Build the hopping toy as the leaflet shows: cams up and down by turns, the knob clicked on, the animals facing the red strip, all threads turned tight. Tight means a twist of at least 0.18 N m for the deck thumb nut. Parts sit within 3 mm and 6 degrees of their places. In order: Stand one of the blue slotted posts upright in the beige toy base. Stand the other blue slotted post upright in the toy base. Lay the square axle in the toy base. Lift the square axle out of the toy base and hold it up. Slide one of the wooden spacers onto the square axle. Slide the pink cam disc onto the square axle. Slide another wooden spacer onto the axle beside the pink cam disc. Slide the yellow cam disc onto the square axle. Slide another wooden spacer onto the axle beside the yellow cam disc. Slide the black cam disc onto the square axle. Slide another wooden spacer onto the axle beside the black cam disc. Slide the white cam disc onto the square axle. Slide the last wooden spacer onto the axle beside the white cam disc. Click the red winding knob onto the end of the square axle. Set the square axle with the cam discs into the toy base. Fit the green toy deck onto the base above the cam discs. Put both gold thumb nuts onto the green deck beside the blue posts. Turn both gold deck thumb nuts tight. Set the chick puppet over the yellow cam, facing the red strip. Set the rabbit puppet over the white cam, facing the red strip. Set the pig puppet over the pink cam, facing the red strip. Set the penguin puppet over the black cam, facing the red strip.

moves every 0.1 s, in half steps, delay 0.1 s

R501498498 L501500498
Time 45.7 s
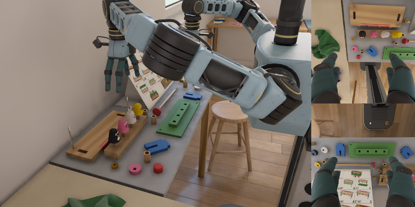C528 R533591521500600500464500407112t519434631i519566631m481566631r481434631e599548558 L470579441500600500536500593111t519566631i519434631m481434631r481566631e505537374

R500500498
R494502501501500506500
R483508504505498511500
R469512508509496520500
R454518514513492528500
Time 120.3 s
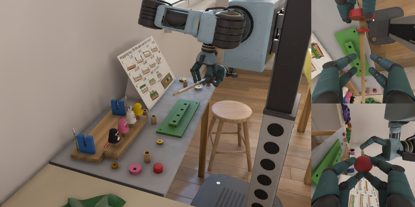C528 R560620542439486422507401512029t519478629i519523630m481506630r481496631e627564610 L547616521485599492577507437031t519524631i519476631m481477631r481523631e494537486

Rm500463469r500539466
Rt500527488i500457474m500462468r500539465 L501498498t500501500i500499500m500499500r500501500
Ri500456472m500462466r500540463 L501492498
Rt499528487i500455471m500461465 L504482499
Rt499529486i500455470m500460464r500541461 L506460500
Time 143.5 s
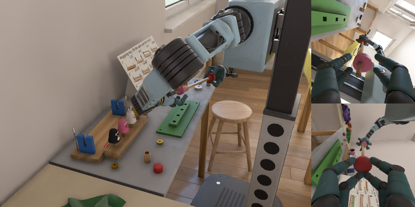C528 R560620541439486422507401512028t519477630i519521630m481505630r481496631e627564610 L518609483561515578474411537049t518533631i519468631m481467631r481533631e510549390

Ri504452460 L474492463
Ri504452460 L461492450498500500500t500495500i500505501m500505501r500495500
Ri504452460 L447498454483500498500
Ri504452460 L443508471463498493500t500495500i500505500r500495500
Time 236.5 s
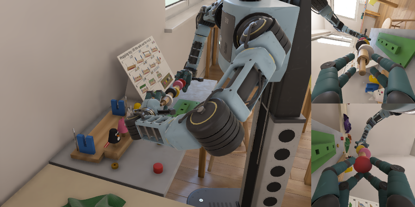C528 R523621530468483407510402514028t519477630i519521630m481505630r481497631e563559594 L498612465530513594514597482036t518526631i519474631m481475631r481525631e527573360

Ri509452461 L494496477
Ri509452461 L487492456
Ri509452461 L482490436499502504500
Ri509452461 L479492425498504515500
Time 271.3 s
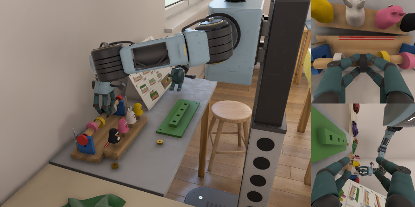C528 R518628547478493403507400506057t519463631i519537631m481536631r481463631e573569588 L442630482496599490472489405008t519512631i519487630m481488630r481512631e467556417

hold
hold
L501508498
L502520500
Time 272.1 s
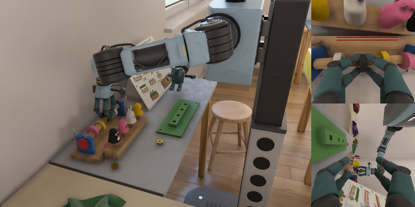C528 R518628547478493403507400506057t519463631i519537631m481536631r481463631e573569588 L442636482496599489472488405008t519512631i519487630m481488630r481512631e467559418

L501518498i500543465r500455458
hold
hold
hold
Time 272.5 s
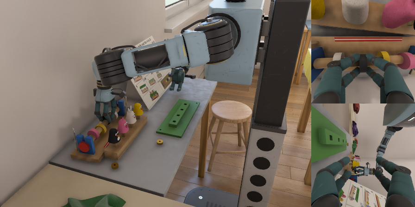C528 R518628547478493403507400506057t519463631i519537631m481536631r481463631e573569588 L442639483496599489472488405008t519512631i519487630m481488630r481512631e468561419

L501500496502500500500
L501500496504500499500
L500502494506502499500
L500502494506502499500t500476487i500535476m500535476r500461471
Lt500491497i500514494m500514494r500485493
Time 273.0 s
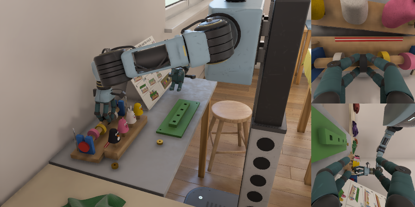C528 R518628547478493403507400506057t519463631i519537631m481536631r481463631e573569588 L442639482496600491471491405008t519512631i519487630m481488630r481512631e468561418

L501502496t500501500i500499500m500499500r500501500
Lt500503500i500497500m500497500r500503500
Lt500505500i500496500m500496500r500505500
Lt500507499i500494500m500494500r500506499
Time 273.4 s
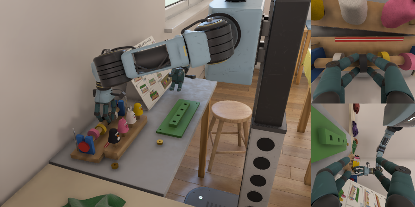C528 R518628547478493403507400506057t519463631i519537631m481536631r481463631e573569588 L442639482496600492471492405015t519515631i519484630m481484630r481515631e468561417

L501500498t500505500m500494501r500505500
Li500498501m500498501r500502500
hold
hold
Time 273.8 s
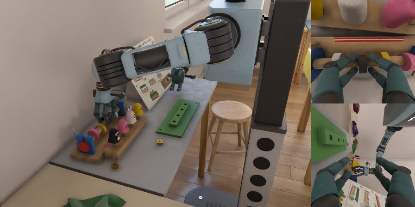C528 R518628547478493403507400506057t519463631i519537631m481536631r481463631e573569588 L442639482496600492471492405025t519520631i519479631m481480631r481520631e468561417

L501490498t500512500i500488500m500487500r500513500
L501478498t500514500i500487500m500486500r500514500
L501452498t500511500
L504432499500502500500i500494500
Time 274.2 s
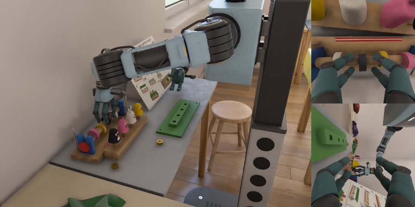C528 R518628547478493403507400506057t519463631i519537631m481536631r481463631e573569588 L442637482496600492471492405045t519532631i519470631m481470631r481530631e468560417

L521418509501512498500
L546420519501528498500
L581434533501548496500
L608454545500566494500
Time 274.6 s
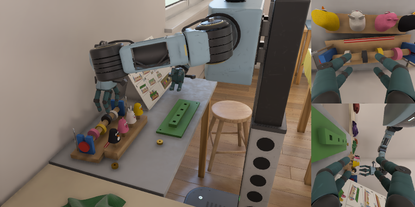C528 R518628547478493403507400506057t519463631i519537631m481536631r481463631e573569588 L446624485496600494461493408051t519534631i519466631m481466631r481534631e467555415

L628476550500576494500
L634494551500578494500
L640510547500580494500
L639522543500580494500
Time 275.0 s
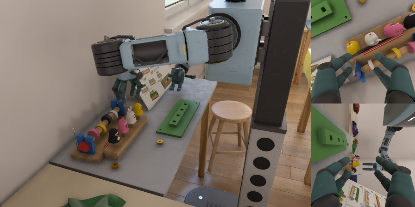C528 R518628547478493403507400506057t519463631i519537631m481536631r481463631e573569588 L468620494497600495425494434051t519534631i519466631m481466631r481534631e467553419

L640532539502580493500
L637540538502578493500e519522567
L634548534503578495500e524524570
L634552532503578495500e532528577
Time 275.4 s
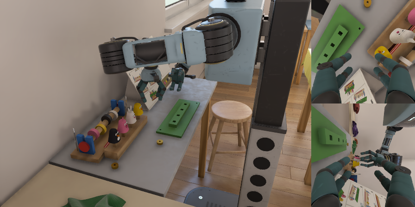C528 R518628547478493403507400506057t519463631i519537631m481536631r481463631e573569588 L492626502498600497403497477051t519534631i519466631m481466631r481534631e469557430

L632556531503578495500e537532575
L625554530503574495500
L603544524503562497500
L574532516504544499500
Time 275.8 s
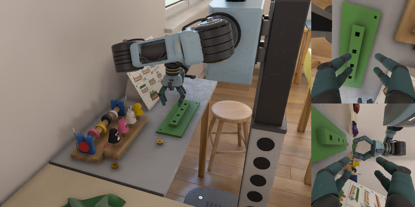C528 R518628547478493403507400506057t519463631i519537631m481536631r481463631e572569588 L515636508499600498403500523052t519534631i519466631m481466631r481534631e475562444

L541518506504524499500
hold
hold
hold
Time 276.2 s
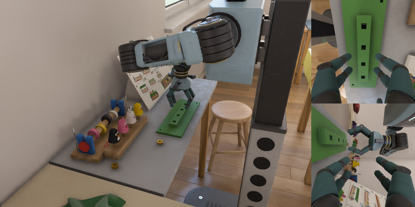C528 R518628547478493403507400506057t519463631i519537631m481536631r481463631e572569588 L522639510500600500407500538052t519534631i519466631m481466631r481534631e479564449

hold
L502498500500500500500
hold
hold
hold
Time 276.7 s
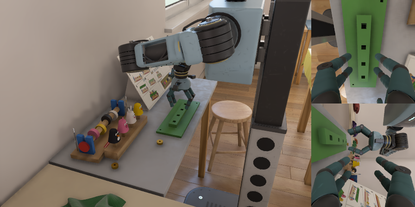C528 R518628547478493403507400506057t519463631i519537631m481536631r481463631e572569588 L522639510500600500407500538052t519534631i519466631m481466631r481534631e479564450

R498498499512500499500 L499512496
R494496501528500497500 L499526496
R487494505552498495500 L500540498
R483492506573498494500 L500546498
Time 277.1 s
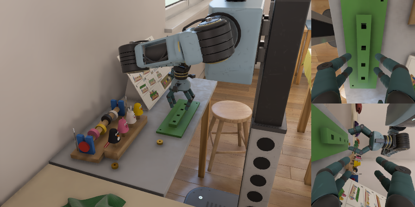C528 R518628547478499402506400499057t519463631i519537631m481536631r481463631e574567589 L522641509500600500407500538052t519534631i519466631m481466631r481534631e479565449

R479492507587496493500 L500546498
R477490508593496491500 L501540498t500494500i500506500m500506500r500494500
R475490506595494491500 L501524498500502500500t500488500i500512500m500512500r500488500
R473490507595492491500 L501510498t500488500i500512500m500512500r500488500
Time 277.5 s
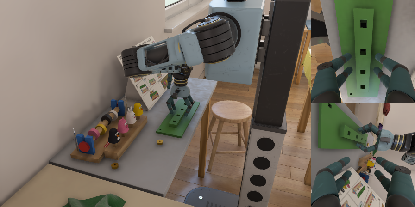C528 R515629548482545413503412453057t519463631i519536631m481536631r481463631e583554592 L522649510500600500407500538049t519533631i519467631m481467631r481533631e481569450

R472492505595490491500 Lt500490497i500516496m500516496r500484496
R470492505594488489500 Lt500478491i500533485m500533485r500467485
R472494505594488487500e423478505 Lt500468482i500547468m500547468r500453469
R472496505589488486500 Lt500469484i500546470m500545470r500455470
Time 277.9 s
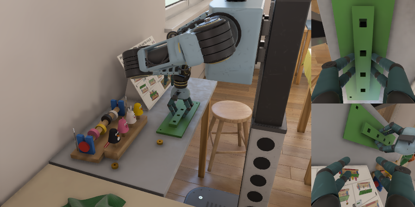C528 R511629550491586450503450413057t519464631i519536631m481536631r481463631e583549593 L522650510500600499408500538030t519523630i519477631m481477631r481523631e481569450

R479498505573492488500 Lt500470485i500545471m500544471r500456472
R486498503555494490500 Li500545470m500545470r500456471
R494498501532496494500
L501496498
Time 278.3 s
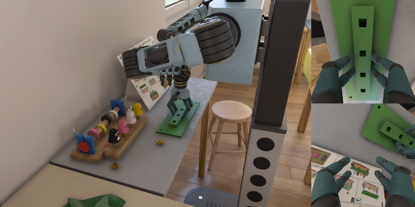C528 R506628552499600493507494400057t519464631i519536631m481536631r481463631e568546593 L521650510500600500408500538029t519522630i519477631m481477631r481522630e481570450

L501484498
R501500498502500500500 L500468498
L496444491
L486424477500498500500
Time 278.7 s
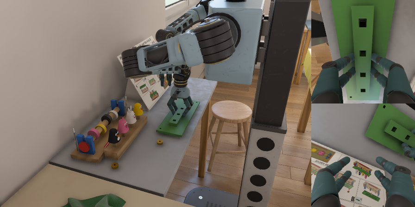C528 R506628552500600500508500400057t519464631i519536631m481536631r481463631e565545592 L521648510500600500408500538029t519522630i519477631m481477631r481522630e481569450

L462418448
L438420419500496500500
L420424403500496500500
L410426397500494500500
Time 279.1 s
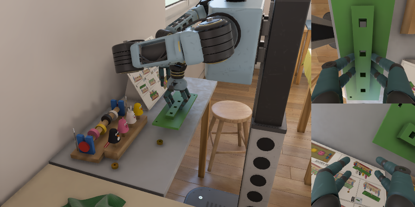C528 R506628552500600500508500400057t519464631i519536631m481536631r481463631e565545592 L516635502500600500407500537029t519522630i519477631m481477631r481522630e474561441

L407428400e462440367
L403430403498496500500e476438364
L397434404498496500500
L394440405498494500500
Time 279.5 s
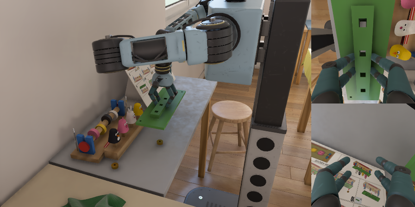C528 R506628552500600500508500400057t519464631i519536631m481536631r481463631e565545592 L500623485500600501406500535029t519522630i519477631m481477631r481522630e466551418

L391450404498494500500
L389464402498494500500
L389484402
L394504405498496500500
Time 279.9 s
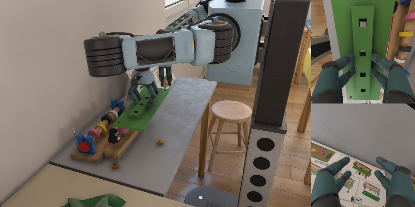C528 R506628552500600500508500400057t519464631i519536631m481536631r481463631e565545592 L481614469500600501405500531028t519522630i519477631m481477631r481522630e469545394

L412516421498496500500
L437518439
L466514465e511496479
L485506483
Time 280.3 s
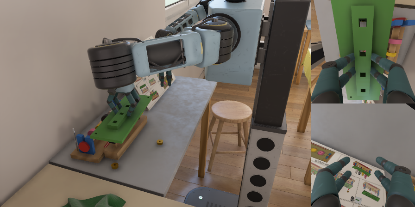C528 R506628552500600500508500400057t519464631i519536631m481536631r481463631e565545592 L465615455501600501404501529028t519522630i519477631m481477631r481522630e475545380

hold
hold
hold
hold
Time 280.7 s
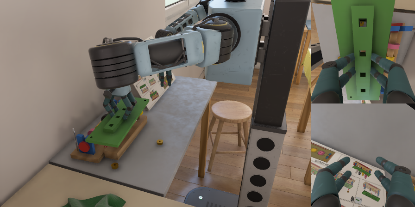C528 R506628552500600500508500400057t519464631i519536631m481536631r481463631e565545592 L463616452500600500404500529028t519522630i519477631m481477631r481522630e476544379

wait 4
L494498508
L483498521
L463498540
L446498557t499471486
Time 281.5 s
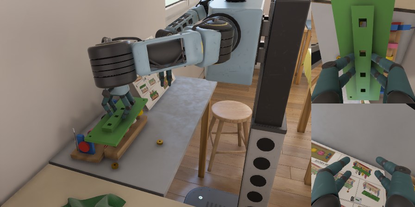C528 R506628552500600500508500400057t519464631i519536631m481536631r481463631e565545592 L461616455500600500404501529028t519522630i519477631m481477631r481522630e475544380

L435498568
L430498573
L430500575500500500500
L434500572
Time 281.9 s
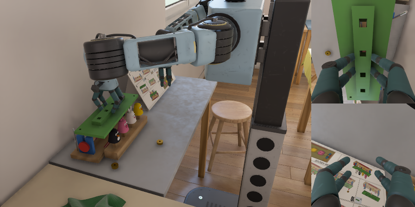C528 R506628552500600500508500400057t519464631i519536631m481536631r481463631e565545592 L449617466501600499404501529029t518522630i519477631m481477631r481522630e469545393

L448506554
L468514535
L485518514
L495518503
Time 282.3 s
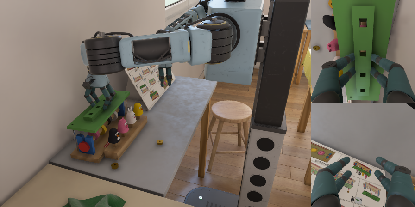C528 R506628552500600500508500400057t519464631i519536631m481536631r481463631e565545592 L440619476502600499404502529028t518522630i519477631m481477631r481522630e467547405

L500512498
L502508500
L502504500
L502502500502500500500
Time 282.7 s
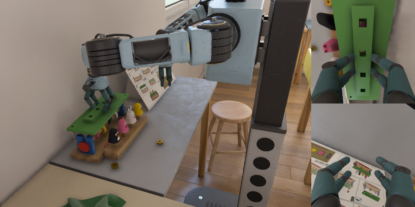C528 R506628552500600500508500400057t519464631i519536631m481536631r481463631e565545592 L440621476501600499404501529028t518522630i519477631m481477631r481522630e466548407

hold
hold
hold
R508506482t500505500i500495500m500495500r500505501 L501506498
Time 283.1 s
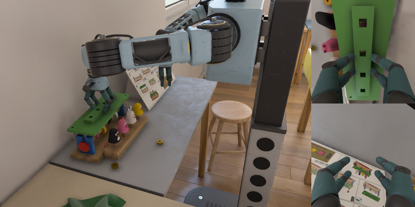C528 R506628552500600500508500400057t519464631i519536631m481536631r481463631e565545592 L440622476501600500404501529028t518522630i519477631m481477631r481522630e466549406

R513514460 L501518498
R520528425500498500500t500505500i500495500m500495500r500505500 L501526498
R525538395t500505500i500495500m500495500r500505500 L501528498t500477491i500537480m500537480r500464481
R524544372500496500500t500505500i500495500m500496500r500505500e410530469 L501518498t500492498i500514496m500514496r500487496
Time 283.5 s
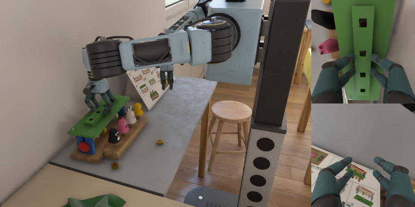C528 R508632544500600500508500400047t519469631i519532631m481531631r481468631e562547592 L440625476501600500404501529029t518522630i519477631m481477631r481522630e467550407

R517542362t500505499i500492499m500492498r500508499e394536455 Lt500501500i500499500m500499500r500501500
R506538358498496500500t500515496i500476493m500476493r500524493e385540438 Lt500503500i500497500m500497500r500503500
R497536356t499500500i500499500m500499500r500501500e385548422 Lt500504500i500495500m500495500r500504500
R484530355t500496501m500506501e393552409 Lt500510500i500490500m500490500r500510500
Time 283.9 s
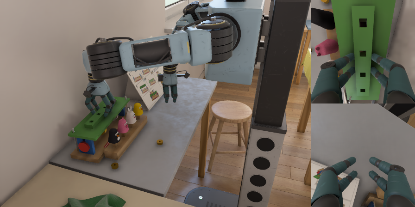C528 R511639521500600501510501401021t519480629i519517629m481517629r481483629e544553584 L440627476501600500404501529035t518525630i519474631m481474631r481525631e467551407

R476526355498498500500t500493502i500511503m500511503e400550397 Lt500509501i500492500m500492500
R468518356498496500500m500506501e410544389 Lt500506501i500495500
R462512357e423538381 Lm500498500r500503500
R456506358e434530378
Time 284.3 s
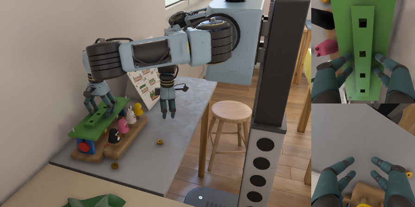C528 R506644496501600501512501401037t519473631i519526631m481526631r481474631e526561567 L440627476501600500404501529051t518534631i519466631m481466631r481534631e467551407

R452500359499498502500 L502498500
R449492364499496502500 L502492500
R449484373 L502480500t500495500i500505500m500505500r500495500
R460480397 L506458499500504500500
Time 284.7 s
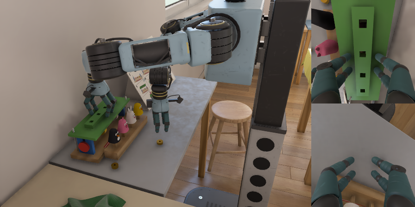C528 R498644471501600501514501401038t519473631i519527631m481527631r481474631e516566544 L439626476501600500404501529051t518534631i519466631m481466631r481534631e467551407

R471484425498498500500 L510444491500516500500t500495500i500505500m500505500
R483488459 L523448469500554500500t500499500i500501500m500501500r500499500e504470460
L538464447500594500500t500490498i500514497m500514497r500486497e510472440
L548480430500622500500t500498500i500502500m500502500r500497500
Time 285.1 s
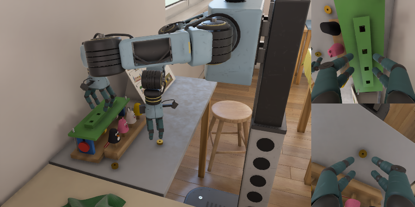C528 R493642458501600501515501401038t519473631i519527631m481527631r481474631e513567529 L442618472501600500412501547041t518529631i519471631m481471631r481530631e467547403

L553488423500632500500t500490498i500515497m500515497r500486497
L554498420500636500500t500503501i500496501m500496501r500504502
L552504419500636500500
L550512419500636500500
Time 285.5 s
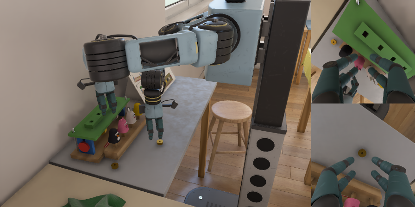C528 R493642458500600500515500401038t519473631i519527631m481527631r481474631e513567529 L450616459500600500471500596028t518524630i519479630m481479630r481522630e471545389

L545520418500636500500
L540528420500636498500r500501500e543502432
L533536419498636500500e545504439
L526542423500636500500e545506443
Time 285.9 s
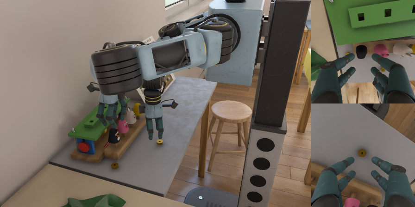C528 R493642458500600500515500401038t519473631i519527631m481527631r481474631e513567529 L458620445500600501551499586037t518527631i519474631m481473631r481527631e478545375

L516550426500636500500e543508450
L505556429500636500500
L494562434498636500500
L481564441498634500500
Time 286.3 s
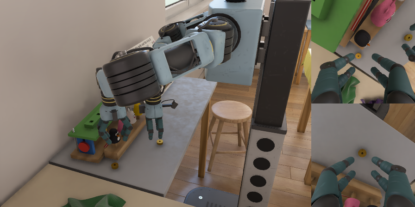C528 R493642458500600500515500401038t519473631i519527631m481527631r481474631e513567529 L460630431500600501598499521037t518527631i519474631m481473631r481527631e486547366

L473564449498628500500
L474550463500604502500
L481536474500576502500
L490518486500542502500
